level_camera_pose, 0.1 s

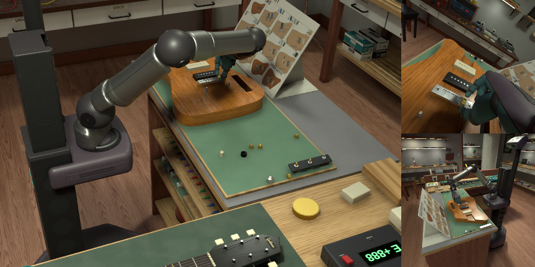R 88 887 1597, -19 98 4, -36 -11 93, 13, tips 15 27 125, 15 65 126, 6 43 70, -10 41 62, -22 40 56. Base. Camera 1831, 1 58 81, 100 -2 0
R522722649481598504464489593013t500500500i500500500m500500500r500500500l500500500 B500500500

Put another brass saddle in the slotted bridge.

R522721650481598505465489593012i500501500m500499502r500499502l500500501
